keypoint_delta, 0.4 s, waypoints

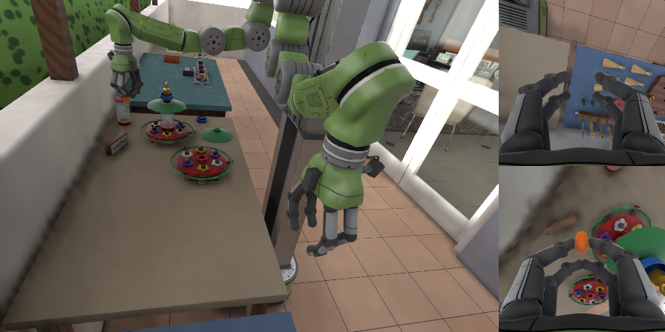R -410 396 1016, 0 100 0, 53 0 85, 16, tips 18 -16 146, 18 16 146, -18 6 142, -18 -4 142. L 152 327 321, 0 100 0, 38 0 -92, 36, tips 18 26 147, 18 -26 147, -18 -26 147, -18 26 147. Base. Camera 611, 7 54 84, 99 -13 0

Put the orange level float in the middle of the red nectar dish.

R579499403510500511491500487t500523489i500468483m500479488r500520488 L500500500t500500500i500500500m500500500r500500500 B500500500
